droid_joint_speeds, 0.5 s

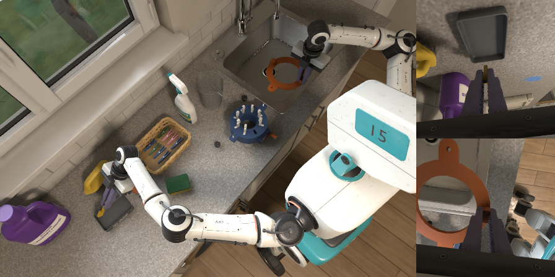R joints 109 50 -86 103 106 -105 -44, 433 -236 183, 0 0 -100, -98 -18 0, 11. L joints 107 53 -121 60 -115 88 -77, 522 662 106, -7 68 -73, -99 -10 0, 7. Torso joints 378. Base. Camera 39 439 1211, 37 -20 -91, -60 -79 -8

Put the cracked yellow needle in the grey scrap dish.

[0.00, 0.00, 0.00, 0.00, 0.00, 0.00, 0.00, 1.00, -0.11, 0.04, -0.01, 0.06, -0.02, -0.09, 0.12, 1.00, 0.000, 0.000, 0.000, 0.000]
